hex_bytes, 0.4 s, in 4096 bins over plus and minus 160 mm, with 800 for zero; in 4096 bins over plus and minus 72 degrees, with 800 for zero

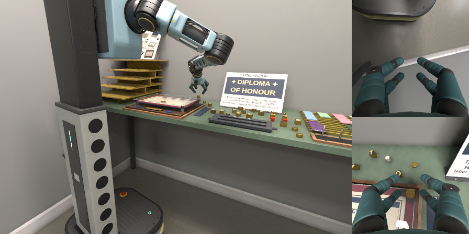R 156 166 1175, 22 74 64, 93 5 -38, 40, tips 18 -28 131, 19 28 131, -19 28 131, -19 -28 131. L -623 593 995, -12 98 -15, -61 -19 -77, 26, tips 18 21 131, 19 -21 131, -19 -21 131, -19 21 131. Base. Camera 1074, 0 29 96, 100 -2 0

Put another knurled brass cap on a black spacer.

8067FF7F9800800800A4C800800800800800800800800800800800800800800800800800800C4E800800800800800800800800800800800800800800800
